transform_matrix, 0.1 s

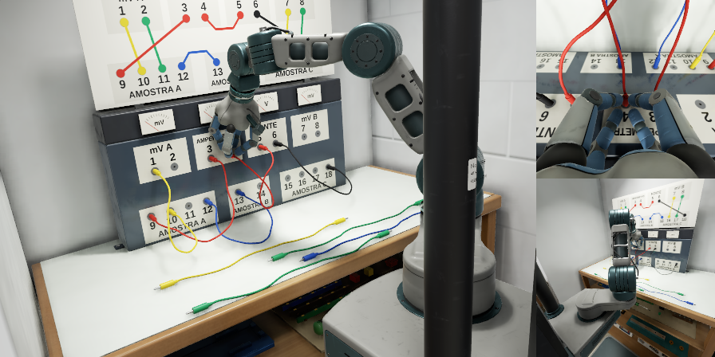R 667 54 208, 54 -1 -84, 60 70 38, 20, tips 0 -19 158, 19 0 158, 0 20 158, -19 0 158. Base. Camera -341 549 441, 83 -49 -28, -53 -84 -10
matrix: -0.588 0.599 0.543 0.667 0.711 0.703 -0.006 0.054 -0.385 0.383 -0.840 0.208; gripper: 0.020; thumb: 0.000 -0.019 0.158; index: 0.019 0.000 0.158; middle: 0.000 0.020 0.158; ring: -0.019 0.000 0.158
base: 0.000 0.000 0.000

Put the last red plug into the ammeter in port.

matrix: -0.619 0.568 0.543 0.655 0.685 0.729 0.018 0.055 -0.385 0.382 -0.840 0.216; gripper: 0.026; index: 0.019 0.000 0.157; middle: 0.000 0.026 0.160; ring: -0.025 0.000 0.160
